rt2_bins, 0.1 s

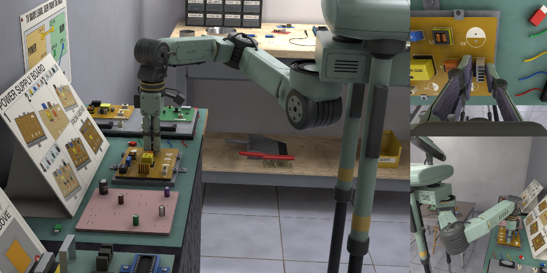R 640 -3 48, 0 0 -100, 2 -100 0, 20. Base. Camera 375 1487 669, 8 -93 -37, -100 -9 2

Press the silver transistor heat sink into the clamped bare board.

0 128 128 128 128 128 128 189 128 128 128
